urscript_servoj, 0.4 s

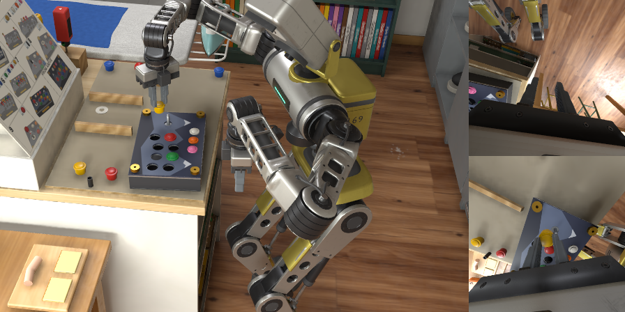R joints 106 53 -90 114 -76 98 135, 390 -207 1007, 0 -1 -100, -96 -30 0, 23. L joints 103 56 -77 136 -67 101 -113, 279 179 1017, 0 0 -100, 29 96 0, 34. Torso joints 364. Base. Camera 677 1253 2071, -26 -72 -65, -95 31 4
servoj([1.8477, 0.9220, -1.5659, 1.9861, -1.3314, 1.7132, 2.3507]) # right
rq_move(203) # right
servoj([1.8025, 0.9703, -1.3467, 2.3739, -1.1752, 1.7566, -1.9766]) # left
rq_move(176) # left
set_torso([0.364])
set_base([0.000, 0.000, 0.0000])

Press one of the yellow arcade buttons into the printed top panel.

servoj([1.8233, 0.6497, -1.5883, 1.9782, -1.3352, 1.6157, 2.6013]) # right
rq_move(229) # right
servoj([1.8009, 0.9704, -1.3477, 2.3754, -1.1775, 1.7549, -1.9760]) # left
set_base([0.000, 0.000, -0.0004])
